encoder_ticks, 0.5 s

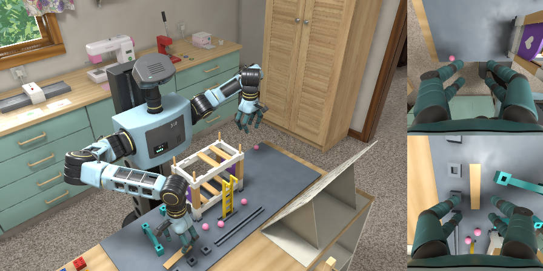R joints 127 42 -125 88 -63 85 29, 517 -248 77, 0 0 -100, -99 -11 0, 50, tips 19 -33 131, 19 33 131, -19 33 131, -19 -33 131. L joints 144 65 -106 116 -55 110 -38, 346 259 201, 0 0 -100, -3 -100 0, 38, tips 19 27 131, 19 -27 131, -19 -27 131, -19 27 131. Torso joints 446. Base. Camera 1069 -591 923, -63 53 -57, 66 75 -4
3498,2531,631,3045,1330,3011,2383,50,19,-33,131,19,33,131,-19,33,131,-19,-33,131,3685,2788,844,3367,1425,3294,1621,38,19,27,131,19,-27,131,-19,-27,131,-19,27,131,446,0,0,2048

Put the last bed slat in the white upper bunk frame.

3465,2542,617,3069,1303,2965,2393,37,19,-26,131,19,26,131,-19,26,131,-19,-26,131,3685,2787,844,3367,1425,3294,1621,38,19,27,131,19,-27,131,-19,-27,131,-19,28,131,446,0,0,2048
